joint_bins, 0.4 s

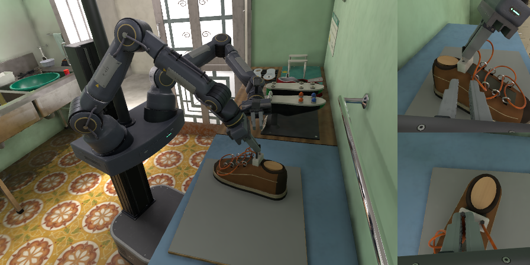R joints -49 58 -39 85 39 25 146, 599 55 173, 46 26 -85, 49 -87 0, 5. L joints 60 59 58 99 15 31 69, 551 168 184, 44 -84 -31, -89 -44 -8, 14. Torso joints 512. Base. Camera 877 -568 672, -54 65 -53, 80 58 -11

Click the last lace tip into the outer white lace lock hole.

129 129 129 128 128 127 128 0 128 128 128 128 128 128 128 33 128 128 128 128
